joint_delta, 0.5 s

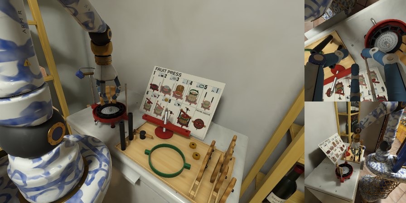R joints -27 -1 -3 129 0 52 -11, 346 122 213, 1 0 -100, 83 56 1, 32, tips 0 -24 146, 21 12 147, -21 12 147. Torso joints 586. Base. Camera 9 -330 514, 72 48 -50, 58 -81 5

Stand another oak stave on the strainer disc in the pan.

R653462368550487490652499i500500500m500500500 B500500500
